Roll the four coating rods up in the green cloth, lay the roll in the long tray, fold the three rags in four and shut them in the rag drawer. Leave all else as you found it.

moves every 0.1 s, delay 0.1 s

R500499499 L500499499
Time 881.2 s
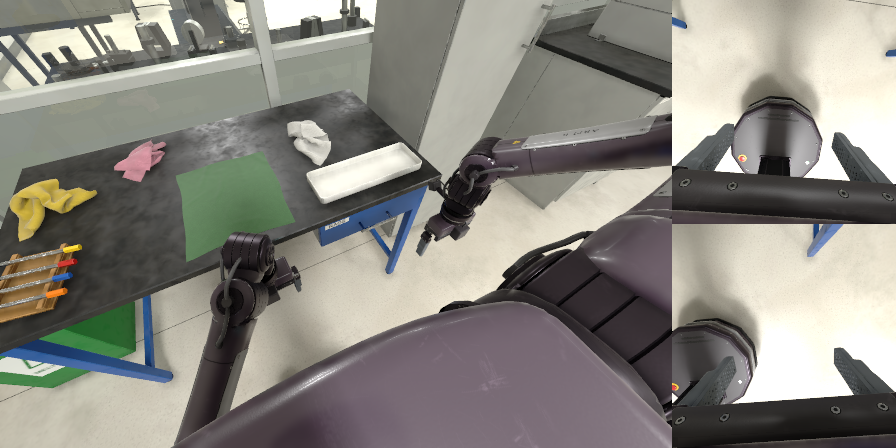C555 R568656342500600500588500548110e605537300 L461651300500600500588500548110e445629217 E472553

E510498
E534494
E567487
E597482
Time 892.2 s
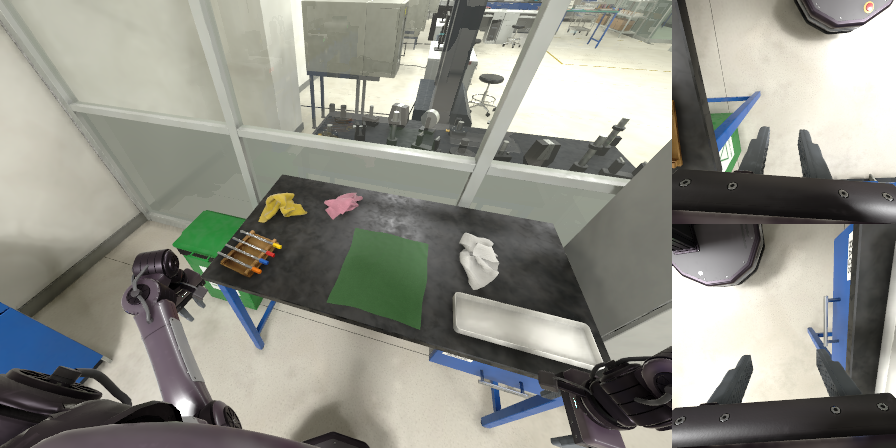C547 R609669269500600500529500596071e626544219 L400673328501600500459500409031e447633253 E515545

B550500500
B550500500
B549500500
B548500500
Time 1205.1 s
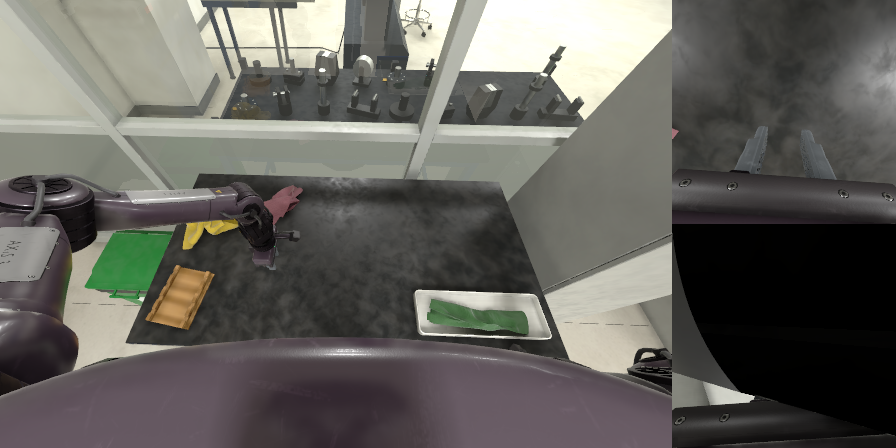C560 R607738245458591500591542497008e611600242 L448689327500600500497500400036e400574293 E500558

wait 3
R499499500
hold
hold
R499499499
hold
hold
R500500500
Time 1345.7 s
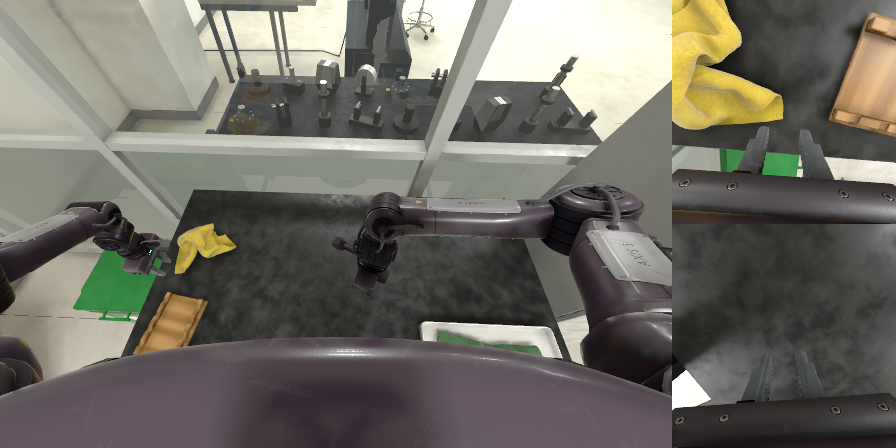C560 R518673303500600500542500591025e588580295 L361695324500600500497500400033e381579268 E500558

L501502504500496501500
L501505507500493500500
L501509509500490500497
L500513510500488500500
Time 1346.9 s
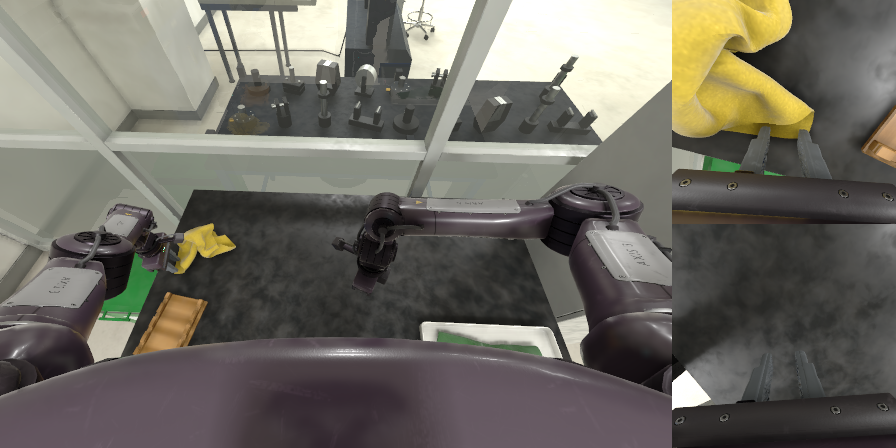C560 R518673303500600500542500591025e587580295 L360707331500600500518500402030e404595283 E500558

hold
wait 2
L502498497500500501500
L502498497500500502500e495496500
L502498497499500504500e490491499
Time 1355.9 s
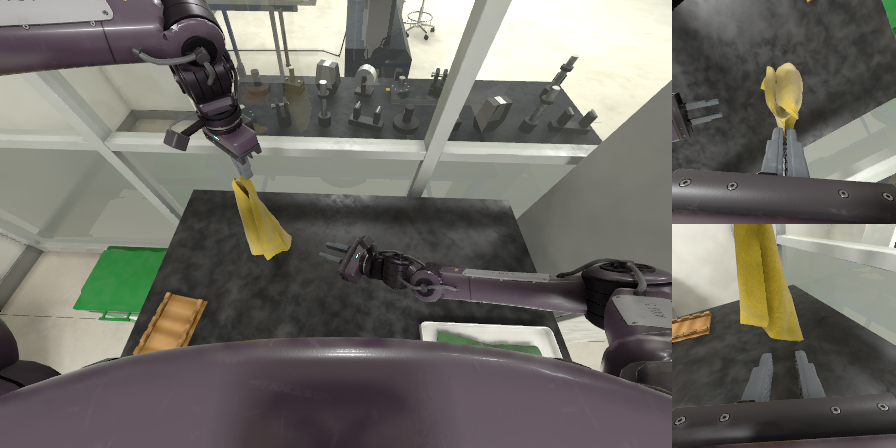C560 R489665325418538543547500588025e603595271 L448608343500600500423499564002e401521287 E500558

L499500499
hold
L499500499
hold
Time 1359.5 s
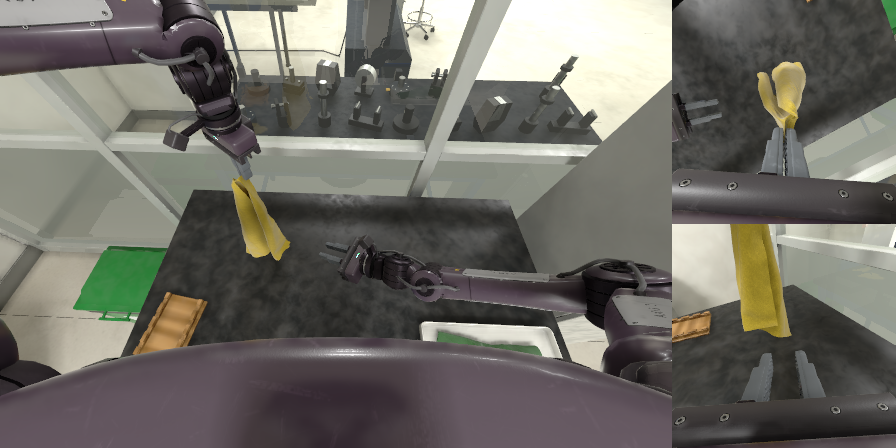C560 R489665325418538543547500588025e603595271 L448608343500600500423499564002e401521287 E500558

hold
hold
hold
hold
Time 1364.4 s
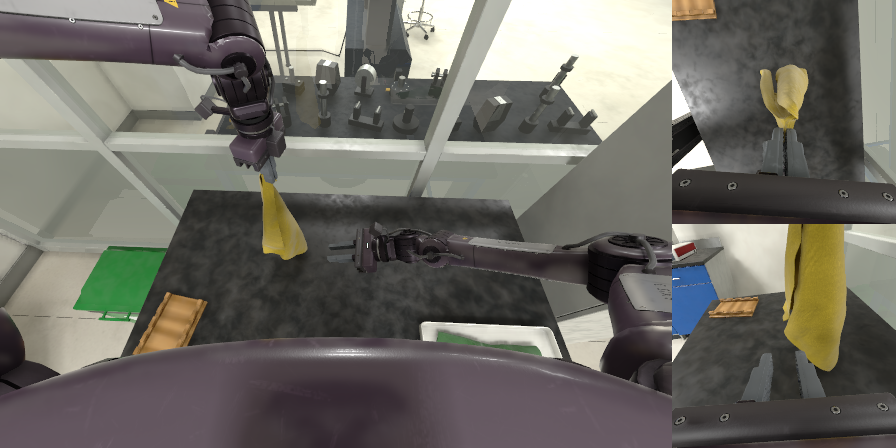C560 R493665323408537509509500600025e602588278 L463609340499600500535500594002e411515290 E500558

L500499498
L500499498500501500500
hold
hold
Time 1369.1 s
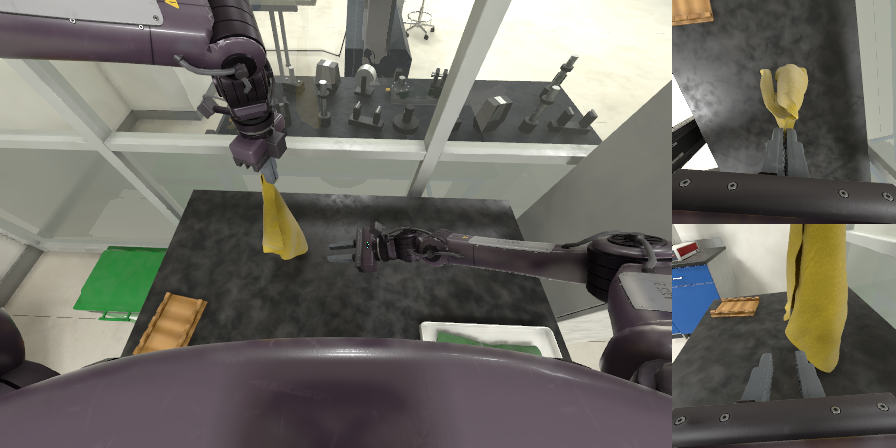C560 R493665323407537508509500600025e602588278 L463609340500600500537500593002e411515290 E500558

R488500497501500502500
R483501496501500503500
R479501496500500504500e485510506
R477501497500500505500
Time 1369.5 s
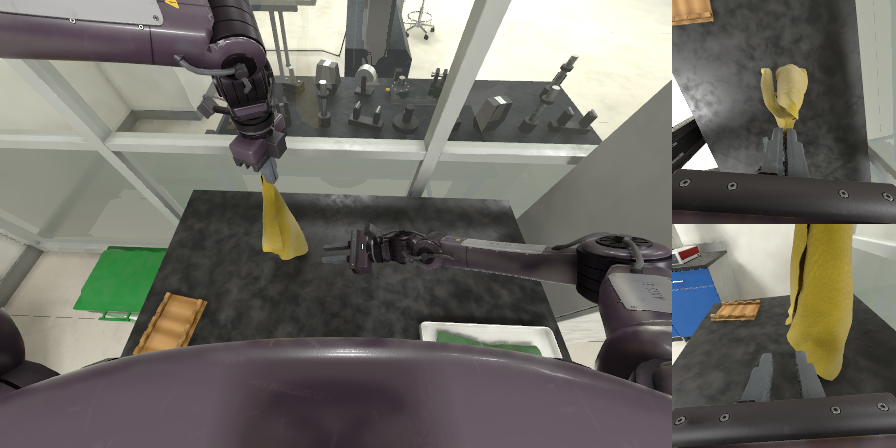C560 R488666322406534508509500600025e599591279 L463609340499600500537500593002e411515290 E500558

R476502498501500505500
R477502498501500504500
R477502498501500504500
R476503499500500504500
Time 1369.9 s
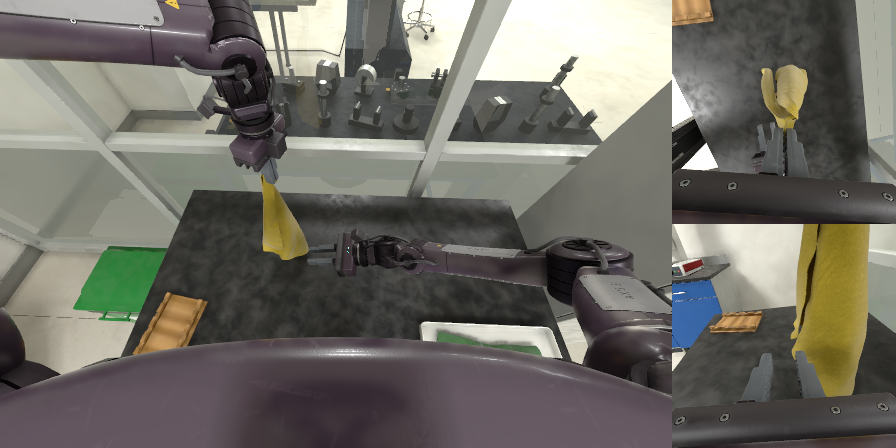C560 R476667321404527508508500600025e590598281 L463609340500600500537500593002e412515290 E500558

R475503501500500503500
R476503501500500503500
R479502505
R484501509501501501500
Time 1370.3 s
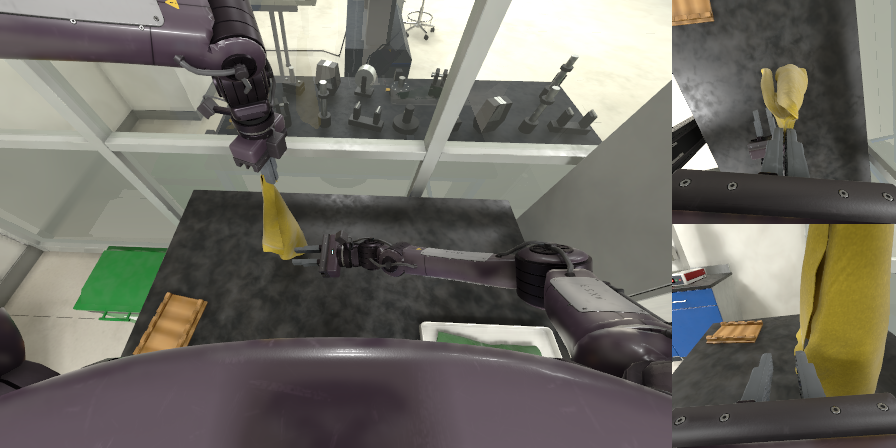C560 R467669322403522508508500600025e583602281 L463609340500600500537500593002e412515290 E500558

R491500513
R497500514500500500500
R500499511
R501499507
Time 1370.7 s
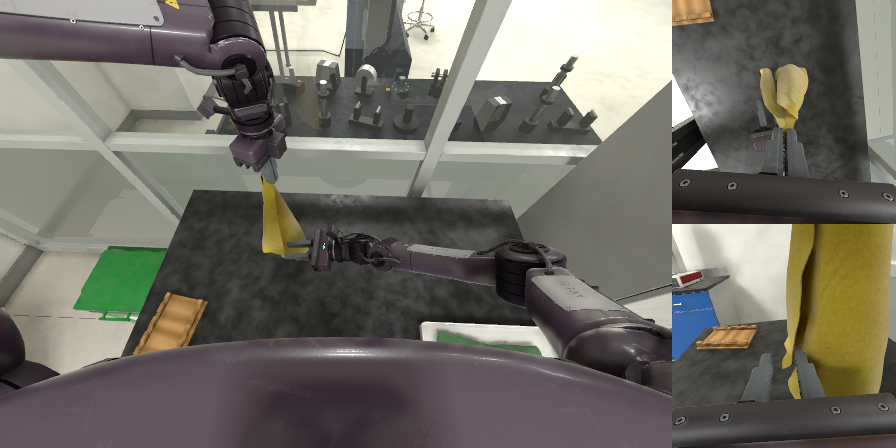C560 R462669328403521508508500600025e577604283 L463609340500600500537500593002e412515290 E500558

hold
R500499500
hold
hold
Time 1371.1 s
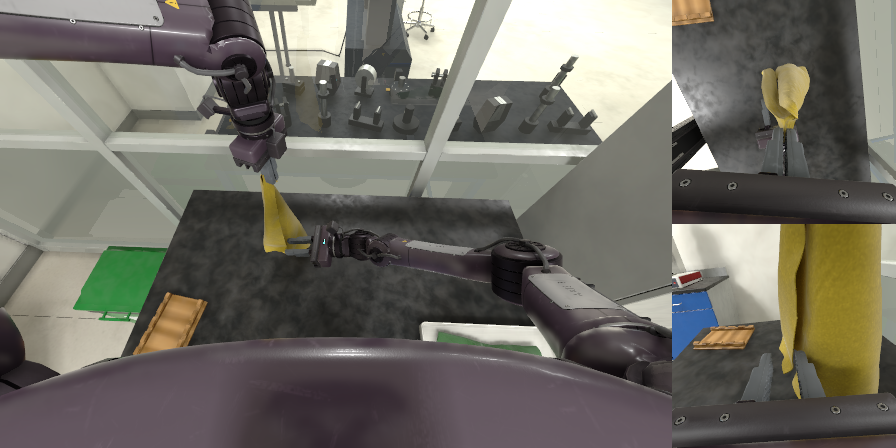C560 R462669330403521508508500600025e576604284 L463609340500600500537500593002e412515290 E500558

hold
hold
hold
hold
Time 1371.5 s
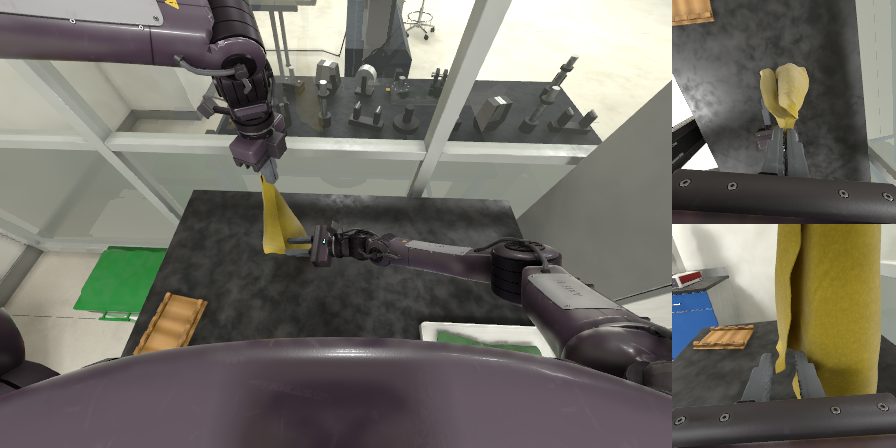C560 R462669330403521508508500600025e576604284 L463609340500600500537500593002e412515290 E500558

hold
hold
hold
hold
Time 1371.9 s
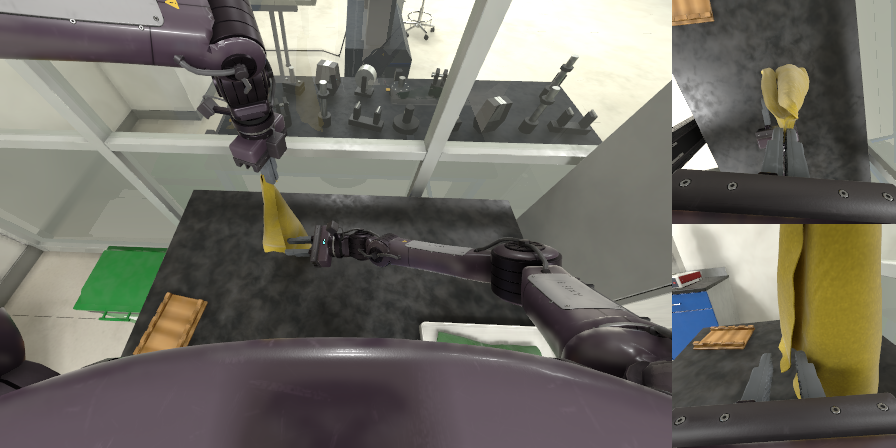C560 R462669330403521508508500600025e576604284 L463609340500600500537500593002e412515290 E500558

hold
hold
R494501499
R488503499
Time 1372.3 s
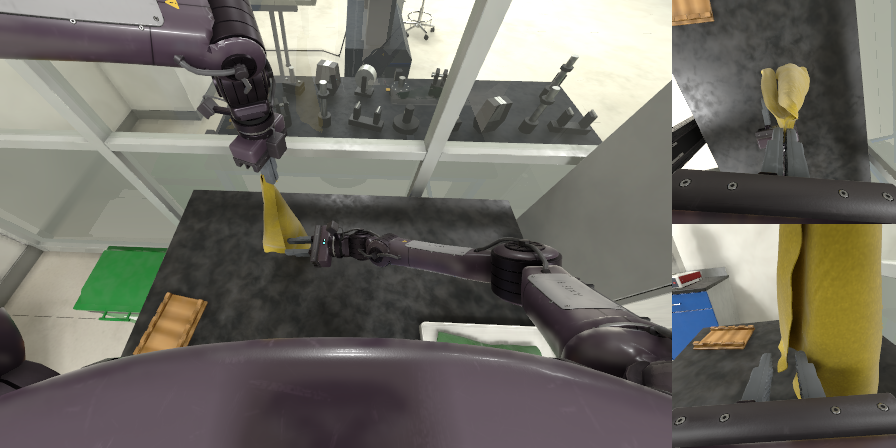C560 R462669330403521508508500600025e576604284 L463609340500600500537500593002e412515290 E500558

R485504498
R486505498
R489505499
R492503500
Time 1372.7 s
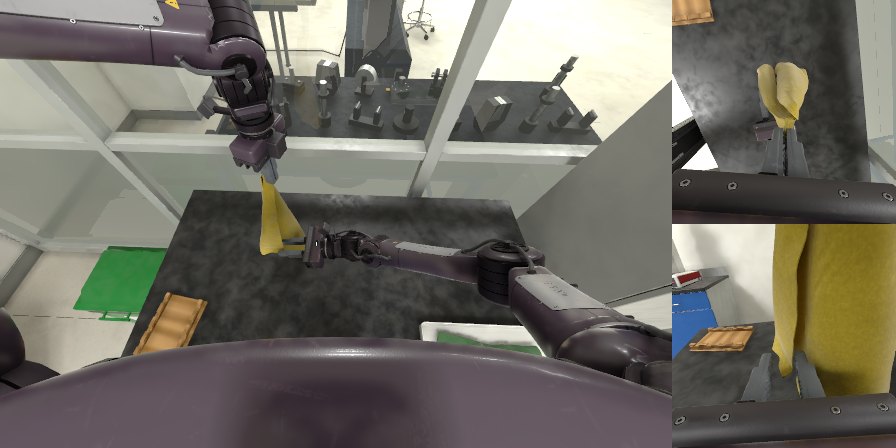C560 R456671330403521508508500600025e570606284 L463609340500600500537500593002e412515290 E500558

R496501499
hold
hold
hold
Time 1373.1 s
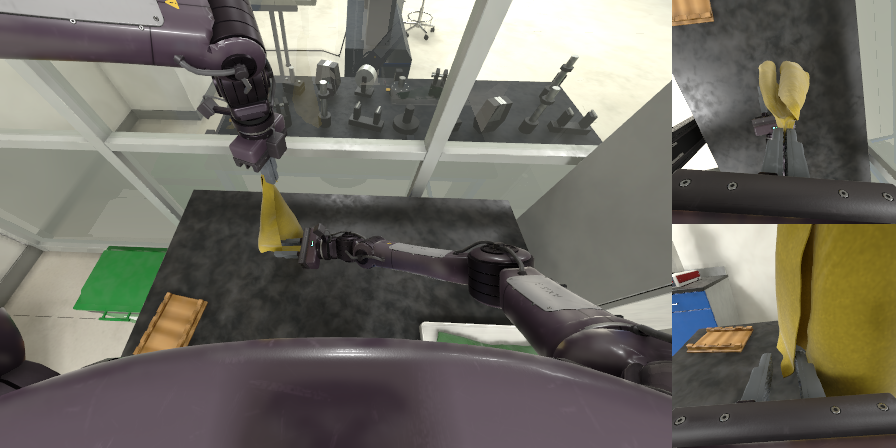C560 R453673330403521508508500600025e567606284 L463609340500600500537500593002e412515290 E500558

hold
hold
R501499499
hold
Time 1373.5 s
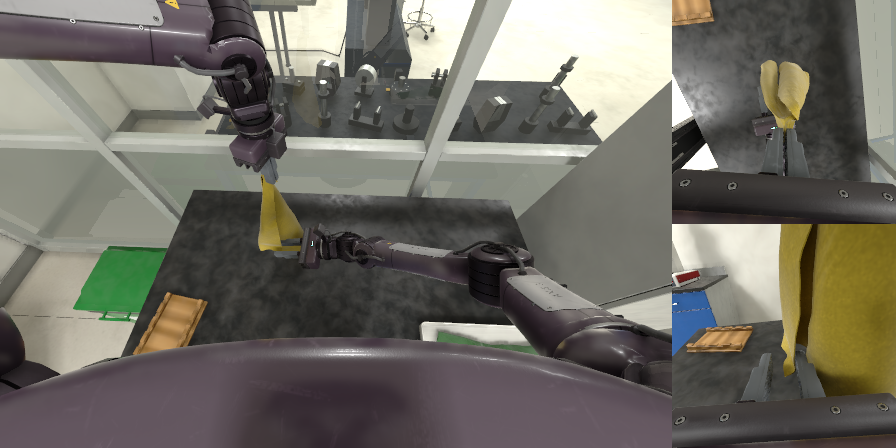C560 R454673330403521508508500600025e567606284 L463609340500600500537500593002e412515290 E500558

hold
hold
R501499499
hold
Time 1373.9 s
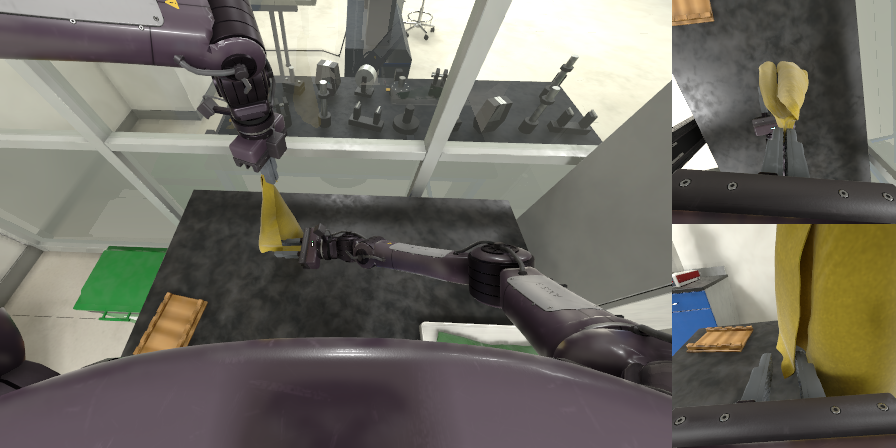C560 R454673330403521508508500600025e567606284 L463609340500600500537500593002e412515290 E500558

hold
hold
hold
hold
hold
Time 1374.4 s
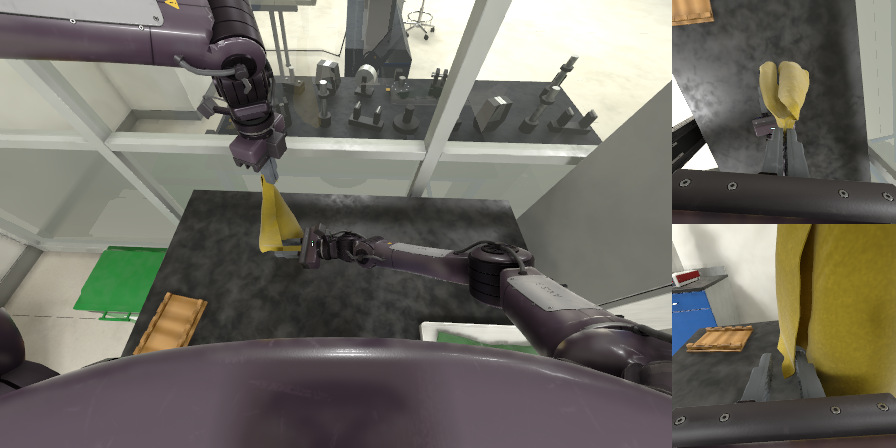C560 R454673330403521508508500600025e567606284 L463609340500600500537500593002e412515290 E500558

hold
R500499500500500500475
hold
R500499500
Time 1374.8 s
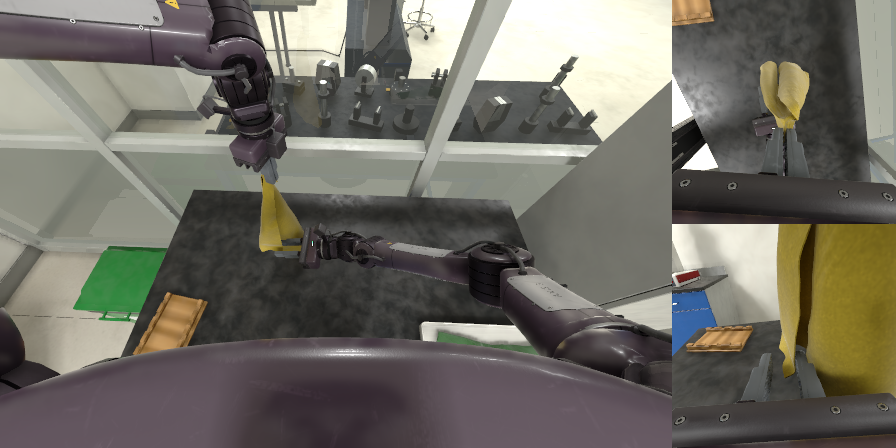C560 R454673330403521508508500600025e567606284 L463609340500600500537500593002e412515290 E500558

hold
hold
hold
hold
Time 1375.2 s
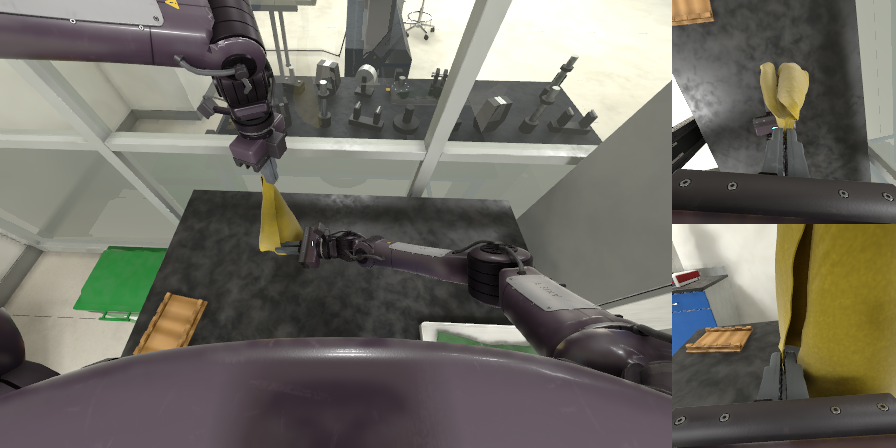C560 R454673330403521508508500600002e567606284 L463609340500600500537500593002e412515290 E500558

hold
hold
hold
hold
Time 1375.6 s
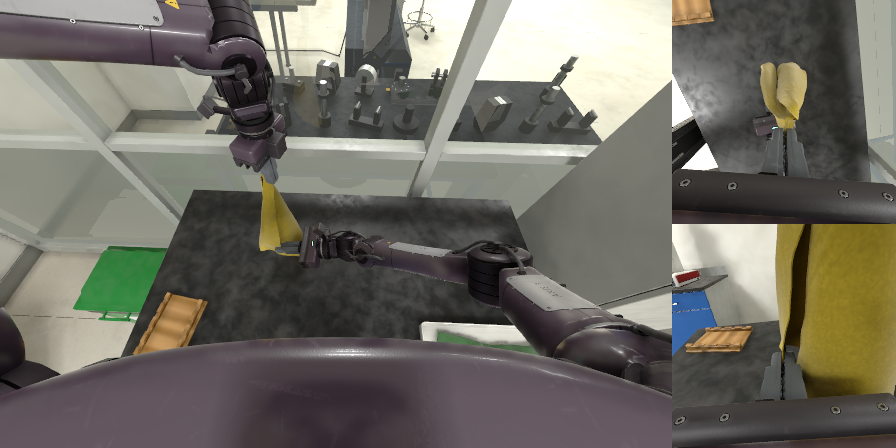C560 R454673330403521508508500600002e567606284 L463609340500600500537500593002e412515290 E500558

hold
hold
hold
hold
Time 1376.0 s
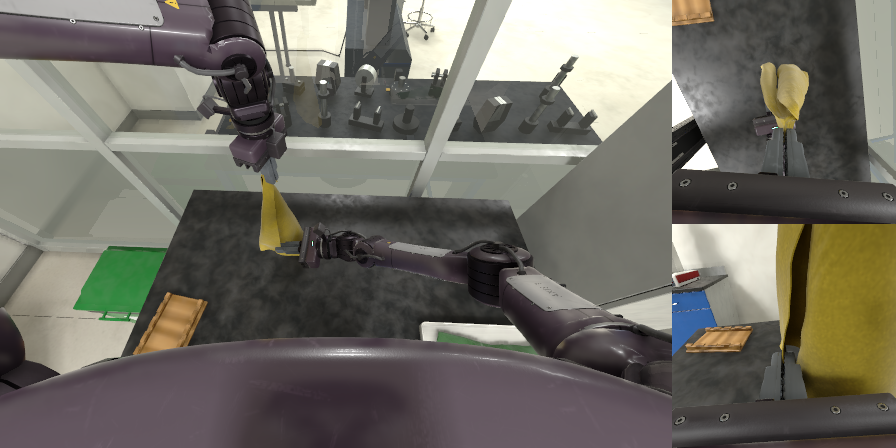C560 R454673330403521508508500600002e567606284 L463609340500600500537500593002e412515290 E500558

hold
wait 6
R503500499500500499500 L500500499501498500500
R508500499500500497500 L499501499501496499500
R515500499500500494500e512488508 L497503499501492498500
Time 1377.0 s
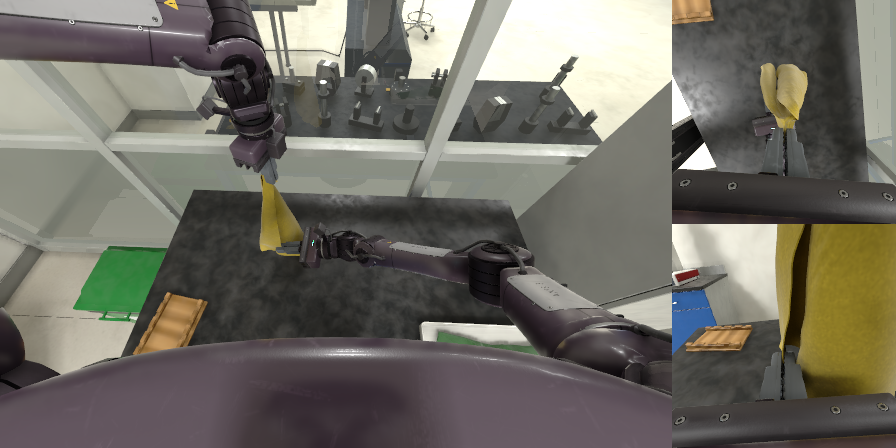C560 R455673330403523508509500600002e569606284 L462609340500600501535499594002e411515290 E500558

R520501500500499491500e516484511 L496505500502489497500
R524502501499499488500e518482510 L494506500503486497500
R526502500499500487500e519481509 L493506500503484497500
R527501501499500486500 L493506501503483496500
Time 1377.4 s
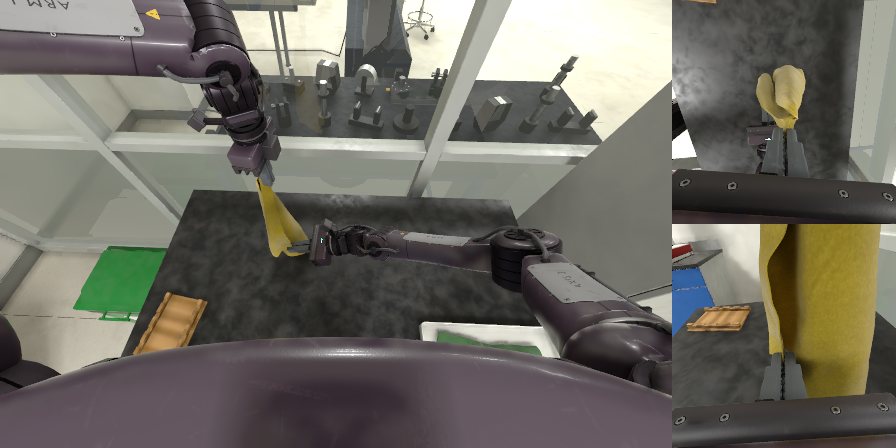C560 R464674331408537508508500600002e575600288 L460612341504600504517495598002e406518289 E500558

R527500501499499486500 L493507501503483496500
R525496502499499486500 L493506500503483496500
R525495502499499486500 L493506501503483496500
R524493502499499486500 L493506501503483497500
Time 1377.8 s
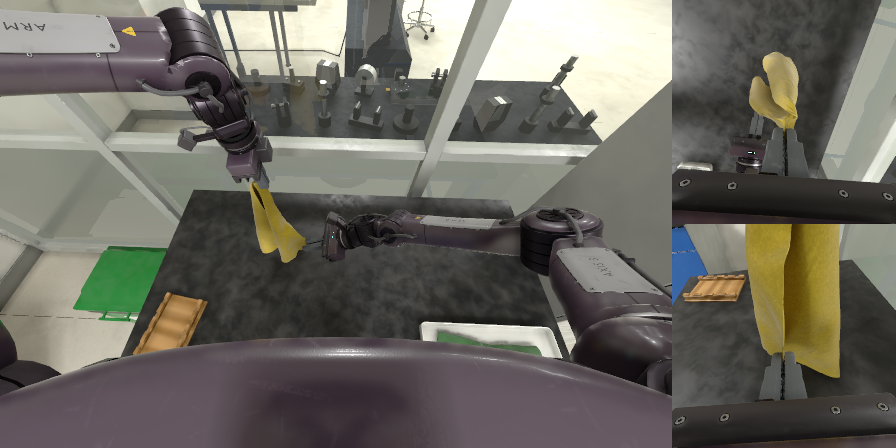C560 R477673332419558506507499600002e585588292 L456615342509599511487491599002e398523286 E500558

R523491502499500486500 L493506501503483497500
R522489503499500487500 L494506501503484496500e491506496
R521488503499499487500 L493506501503484496500
R519487503499499486500 L493506501503483496500
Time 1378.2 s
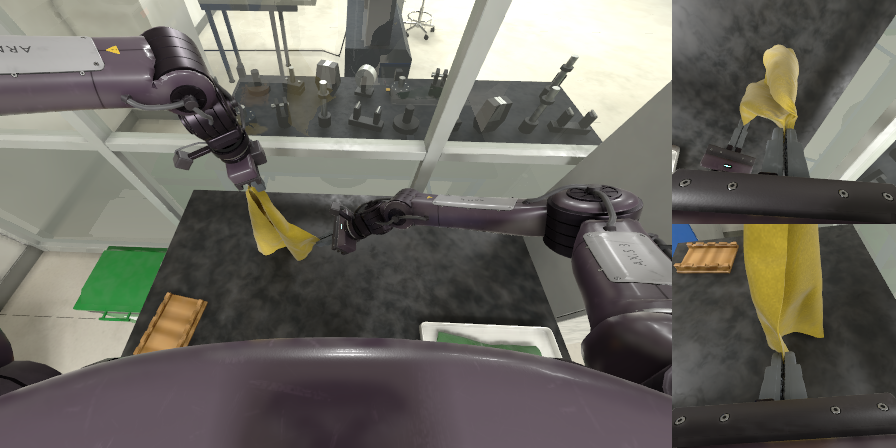C560 R486670334431572505507499600002e588581294 L454618343510598516465488593002e394526284 E500558

R518486503499499486500 L493507501503483496500
R517485503499499486500 L493506501503483496500
R516484503499499486500 L493506501503483497500
R515482504500500486500e489476511 L493506501503483497500
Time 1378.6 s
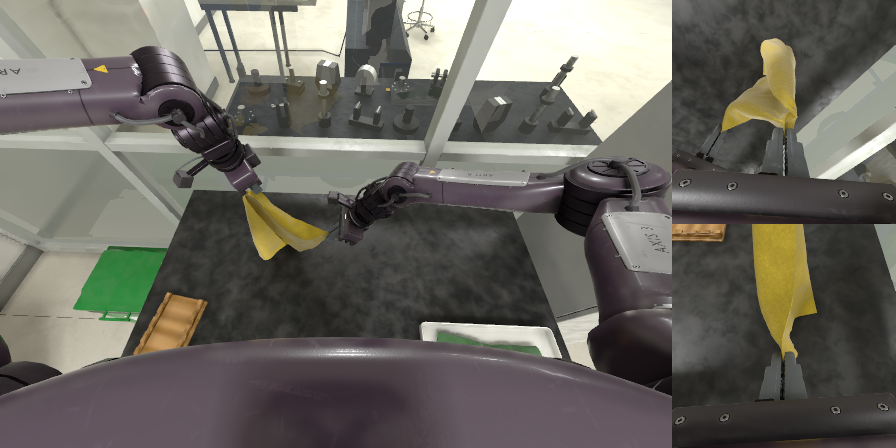C560 R494663336448585504506499600002e588571297 L450621344511597523441487580002e390529281 E500558

R514481504500500486500e485476512 L494506501503483496500
R512480504499499486500 L493506501503483496500
R510479505499499486500 L493506501503484496500
R509478505499500486500 L493506501503484497500
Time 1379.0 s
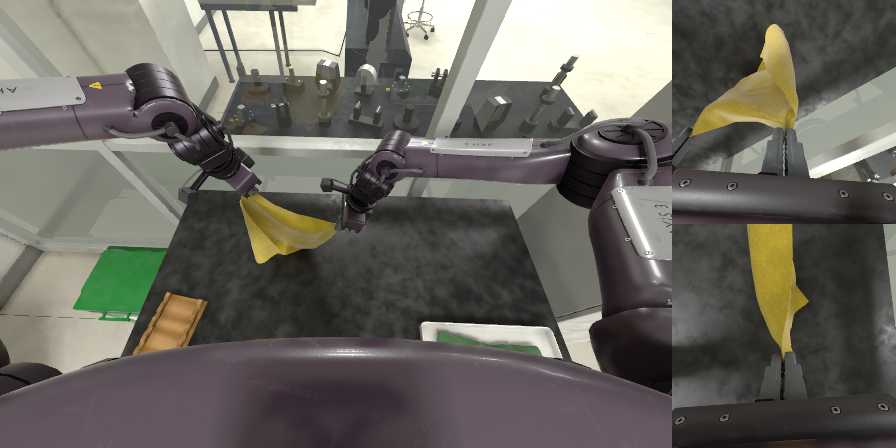C560 R499655338467594503505499600002e583560302 L447624345509595530422488561002e386533279 E500558

R508478504499500486500 L493506501503483497500e498505500
R507477505499500486500 L494506501503483496500e499503500
R506476505499499486500 L494506501503483496500
R504475504499499487500 L493506501503483497500
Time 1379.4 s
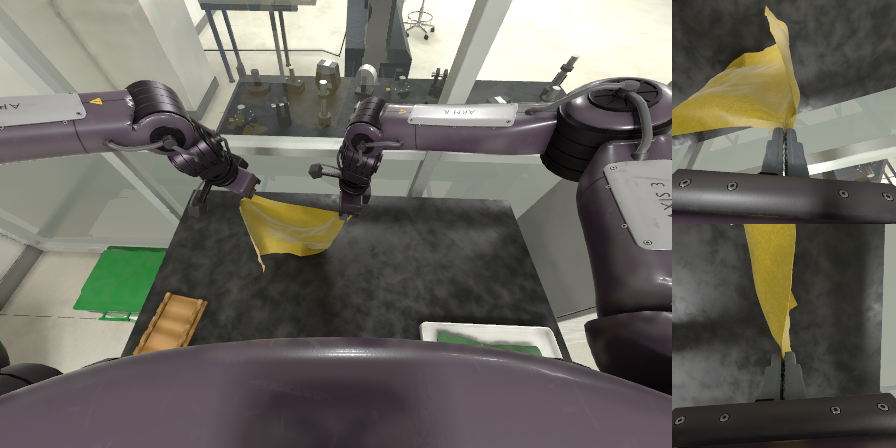C560 R502645341488599501504499600002e573551305 L444627346506593537408491538002e385535278 E500558

R502475504499500487500e464475503 L493506500503483497500
R500477504499500488500e460474501 L495505500503485497500
R500479504500500489500e463476498 L496504501503487497500
R500485502500499492500e472484497 L497503500502491498500
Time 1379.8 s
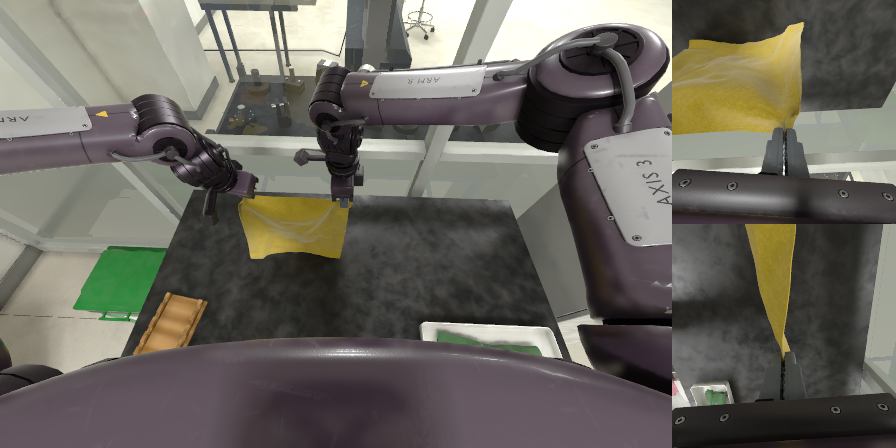C560 R503634343508600500504500600002e559540307 L441630347501591541401495515002e384538278 E500558

R500491500500499496500e481491498 L499501499501495499500
R502496499500500498500 L501500499
R502498499 L502499499500499500500
hold
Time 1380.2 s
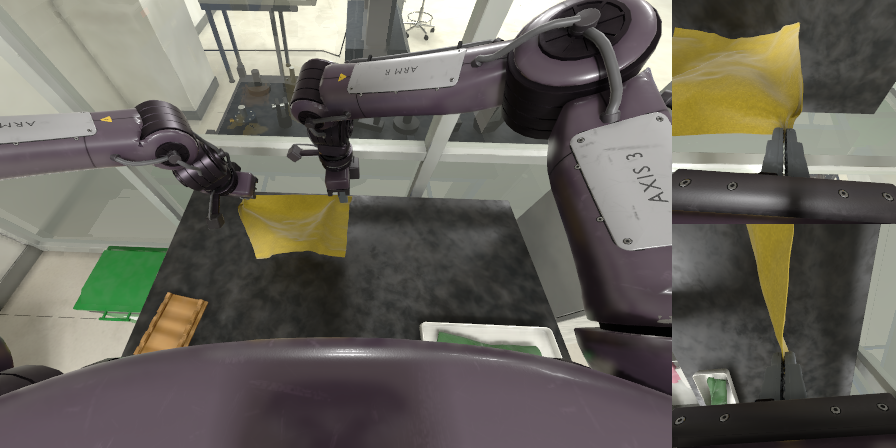C560 R503631344514599500503499600002e551535306 L440632347500590543400496508002e384539278 E500558

hold
hold
hold
hold
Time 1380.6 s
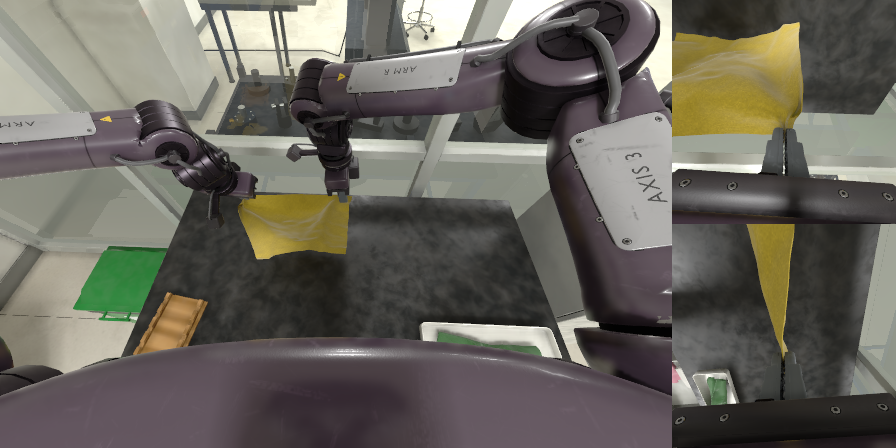C560 R502631344514599500503499600002e551535306 L440632347500590543400496507002e384539278 E500558

L502499499
hold
hold
hold
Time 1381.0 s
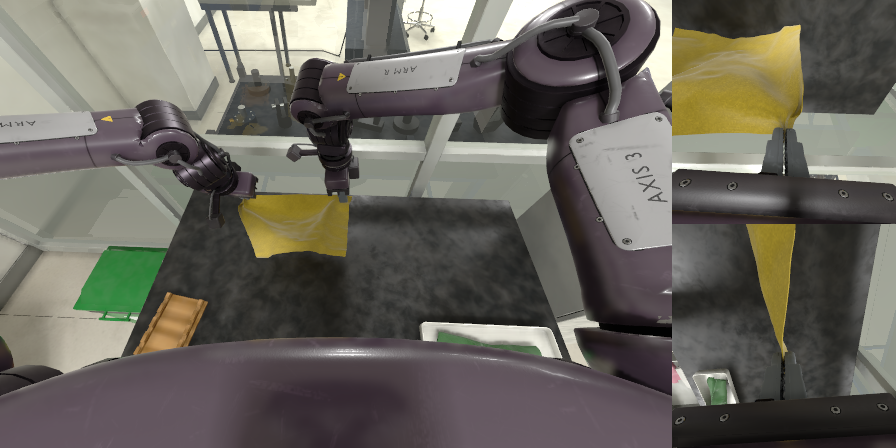C560 R502631344514599500503499600002e551535306 L440632347500590543400496508002e384539278 E500558

hold
hold
hold
hold
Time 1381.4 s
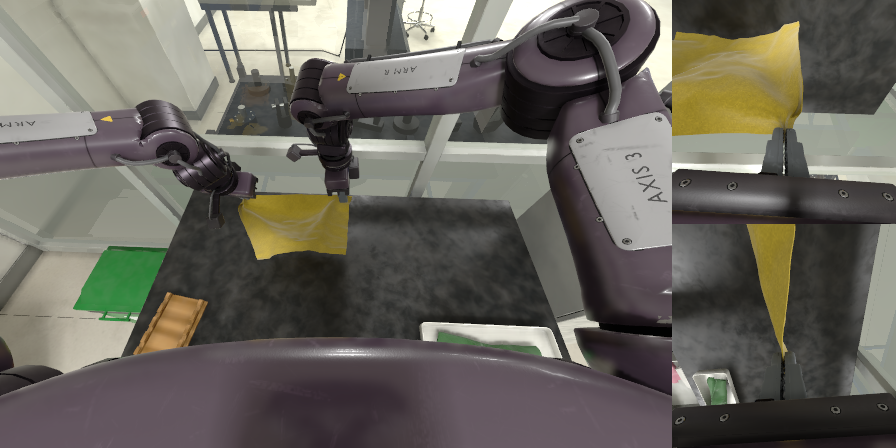C560 R502631344514599500503499600002e551535306 L440632347500590543400496508002e384539278 E500558

hold
hold
hold
hold
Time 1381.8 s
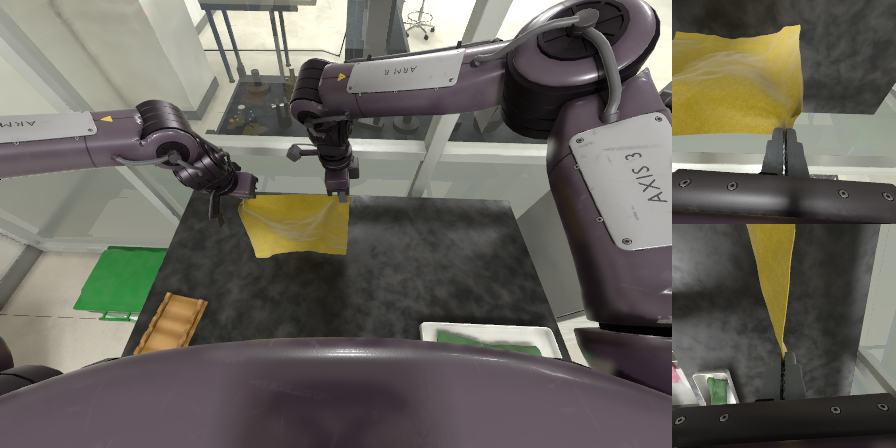C560 R502631344514599500503499600002e551535306 L440632347500590543400496508002e384539278 E500558

hold
hold
hold
hold
R502503491500500501500e501497499 L501502490
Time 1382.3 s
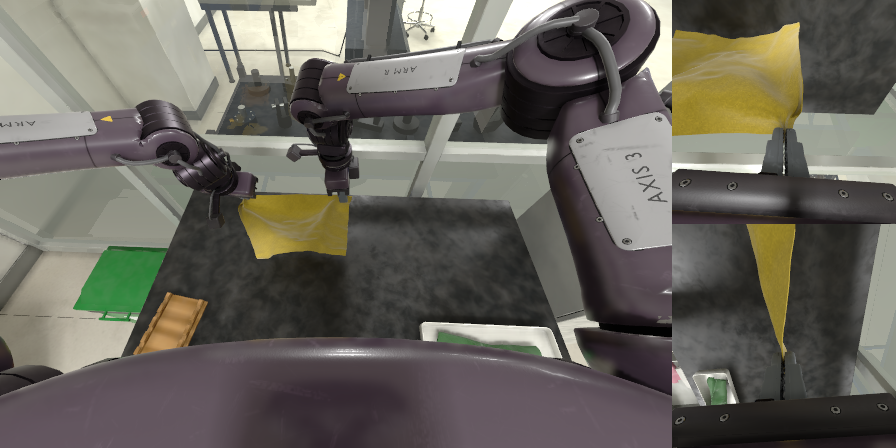C560 R502631344514599500503499600002e551535306 L440632347500590543400496508002e384539278 E500558

R502507481e504496499 L501506481
R501511472500500501500e509500500 L501511472499500500500
R501516466500500502500e511506502 L501516466498500500500e494512494
R501521465e510511503 L501521466497500500500e494518495
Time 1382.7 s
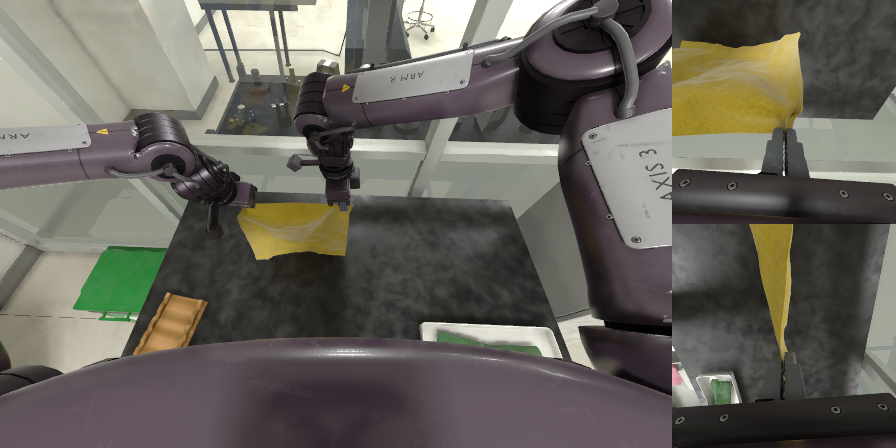C560 R503634337513599500503499600002e554534305 L440634340500591542400496508002e382540276 E500558

R501524467e506514503 L501525469496500500500e495516497
R501527470500500501500e503515503 L501528471496500500500e497516498
R501529472e502519503 L501529473497500500500e495520496
R501530474500500501500e502524504 L501530474498500500500e497520497
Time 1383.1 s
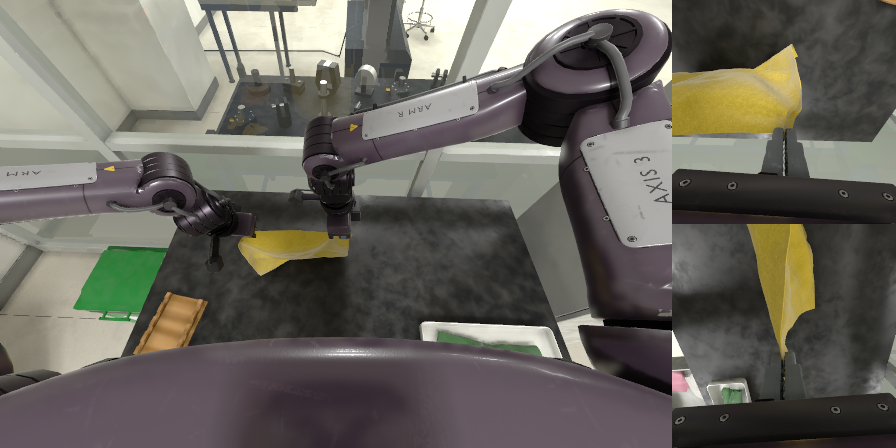C560 R503645323511599500504499600002e557539307 L440646327500593537400497508002e379547274 E500558

R501531474 L501531474498500500500e499517498
R501531474500500501500 L501531475498500500500e499519497
R501531474 L501531474498500500500e500520496
R501531473500499501500 L501531473497500500500e500520496
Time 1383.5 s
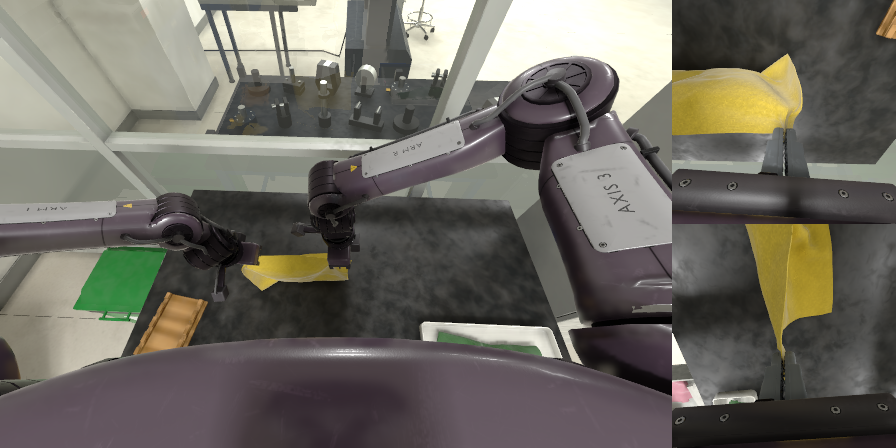C560 R503659312510599500504499600002e557549308 L440660316500594534400497508002e378556272 E500558

R501530472 L500530473497500500500e500520494
R501528470500500501500 L500528471497500500500e499517494
R501524468 L501525469497500500500
R501518466500500502500 L502519467496500500500e497513492
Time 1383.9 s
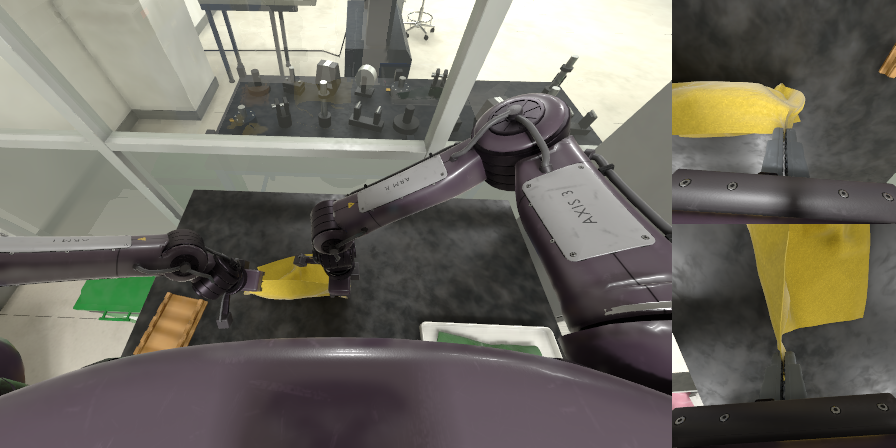C560 R503673300509600500503500600002e555559308 L440674304500596529400497508002e377564269 E500558

R501513465 L501513465496500500500e495511487
R501507469 L501507469497499499500
R500503476500500501500 L501503477498499500500
R501501487 L501501487498500500500
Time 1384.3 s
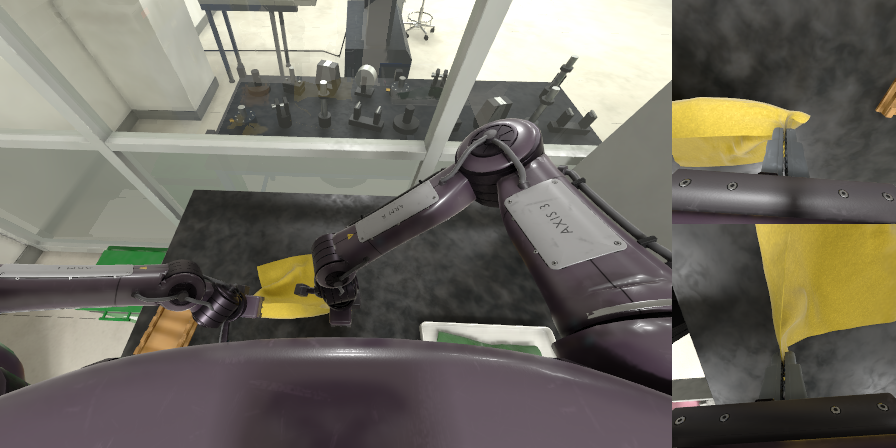C560 R503679286507600500503499600002e553566307 L440680290500597524400498508002e375569265 E500558

hold
R501500500
hold
hold
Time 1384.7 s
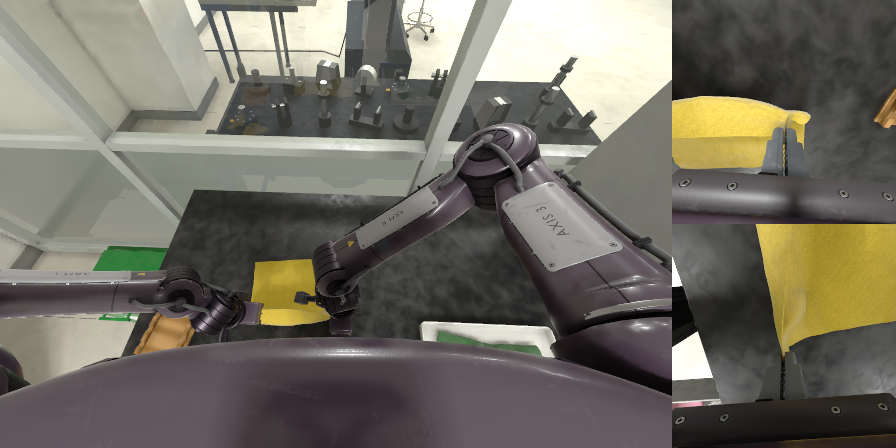C560 R503680283507600500503500600002e553567307 L440681287500597522400498508002e375569264 E500558

hold
hold
hold
hold
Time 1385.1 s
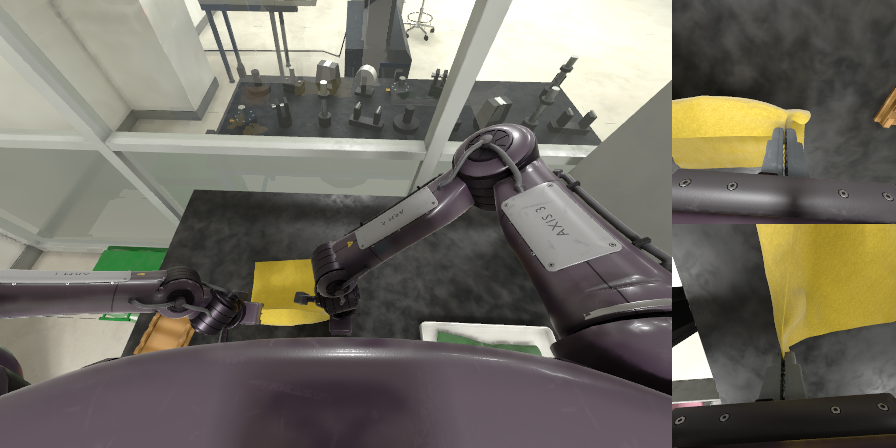C560 R503680283507600500503500600002e553567307 L440681287500597522400498508002e375569264 E500558

R501499500 L501500500
R501499503 L501500502
R501500506 L500499505
R500500513499499500500 L500499512498499500500
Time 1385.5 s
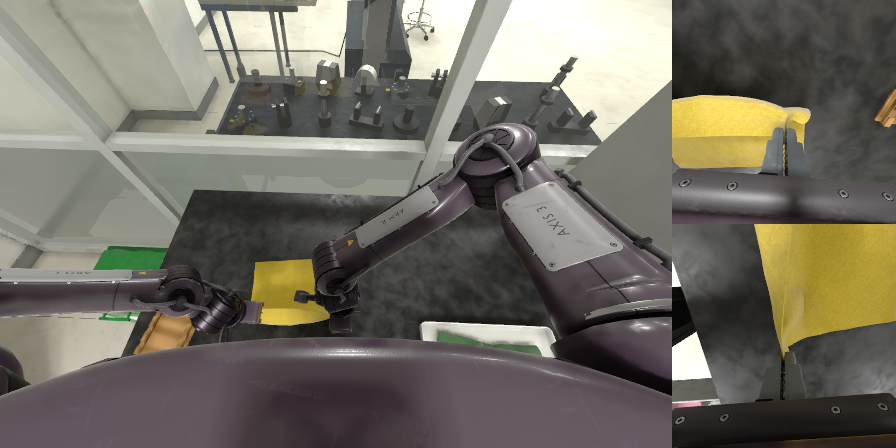C560 R503680284507600500503500600002e553566307 L440681288500597522400498508002e376569265 E500558

R500500519498499501500 L501499518497498500500
R500501525498499501500 L500500523497498500500
R501502527498499501500e502494501 L500501525496498500500
R500504527498499501500e502500500 L500504525496498500500
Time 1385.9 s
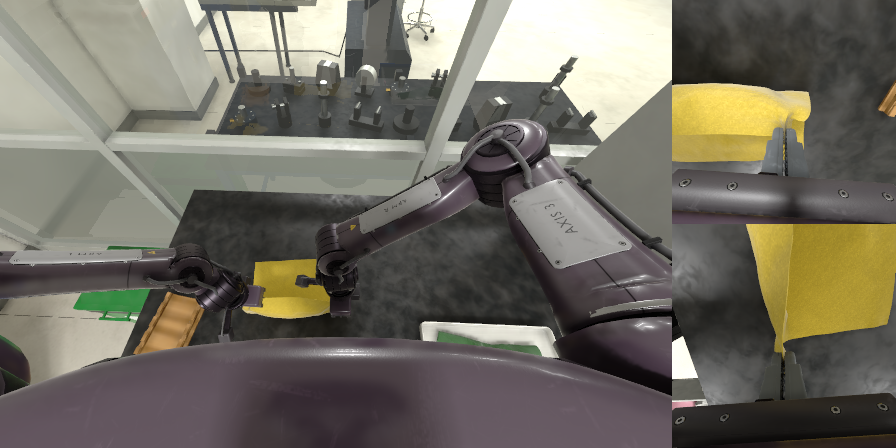C560 R502680295506600497502503600002e555564307 L440681298500599517400499505002e379569270 E500558

R499507527498499501500e505511498 L500507525497498500500
R500510526498499501500e501512498 L500509525498498500500
R501512526498499500500e496510498 L500511524497498500500
R500512526498499501500e490508499 L500512523497498500500
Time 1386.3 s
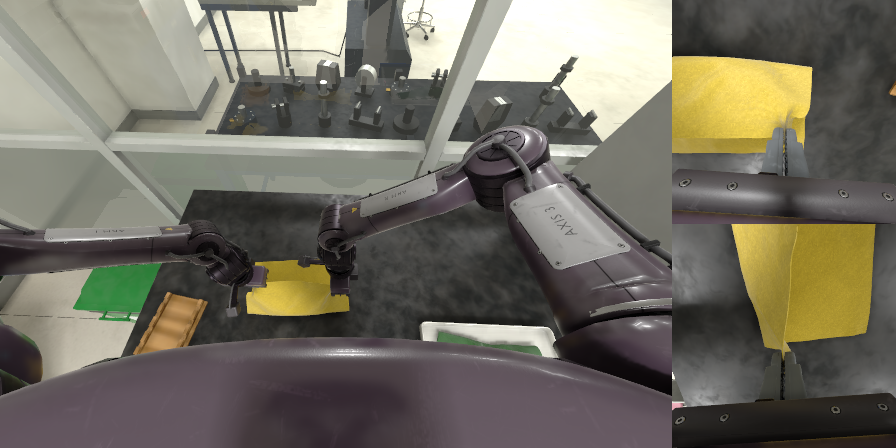C560 R502685307505600493500507600002e555568307 L439686310499599512400499502002e384571277 E500558

R500513525499499501500e488507499 L499513523497498500500
R499514524499499501500e486510498 L499514522497498500500
R500516523498499501500 L500515521498498500500
R500517522498498501500 L500516521498498500500
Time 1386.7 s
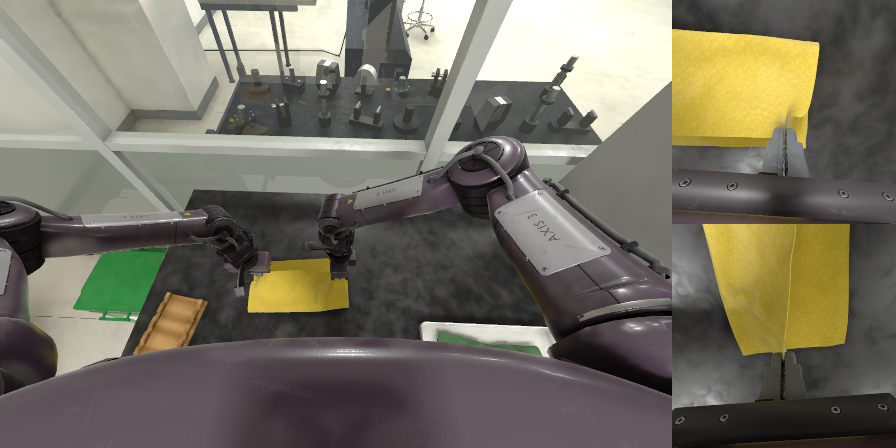C560 R501691317504599491499509600002e552571306 L439691319499600508400499500002e389574282 E500558

R500517522 L500517520497498500500
R500518521499499500500e480524489 L500519519497498500500
R500519520498499501500e477529486 L500519519497498500500
R500519516498499501500e472528483 L500517516497498500500
